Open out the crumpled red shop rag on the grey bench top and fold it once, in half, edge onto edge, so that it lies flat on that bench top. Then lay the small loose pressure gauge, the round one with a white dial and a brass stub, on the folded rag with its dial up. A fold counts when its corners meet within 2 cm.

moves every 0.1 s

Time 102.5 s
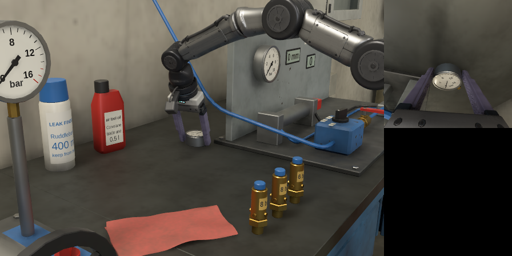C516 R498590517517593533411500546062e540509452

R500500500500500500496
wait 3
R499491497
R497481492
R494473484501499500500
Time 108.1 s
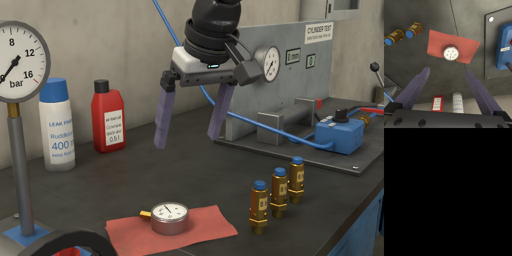C516 R494552401481593532414500449080e574470397

hold
hold
hold
hold
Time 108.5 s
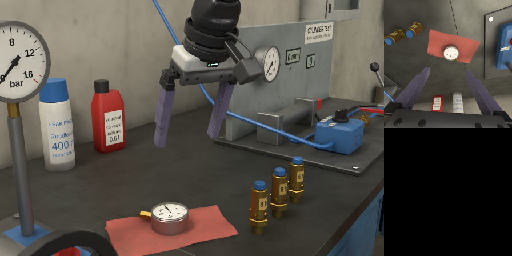C516 R494552401481593532414500449080e574470397

hold
hold
hold
hold
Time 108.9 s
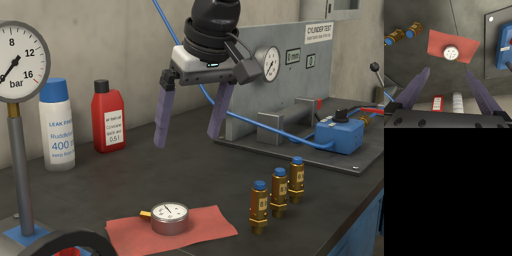C516 R494552401481593532414500449080e573470397

done
